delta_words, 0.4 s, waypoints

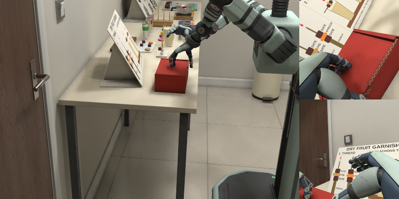R 147 529 1906, -26 35 -90, -86 -51 5, 81, tips 13 -10 103, 18 89 104, 3 89 106, -11 89 102. L 155 606 1742, 3 100 1, 93 -3 -36, 71, tips 13 2 105, 18 -78 106, 3 -83 105, -10 -81 103. Base. Camera 702, 0 41 91, 100 -1 0

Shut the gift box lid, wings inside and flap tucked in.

R left 1t500500501m500500500r500500500 L down 2 tipaway 0 open 2t500503500i500494499m501502500r500496500 B500500500
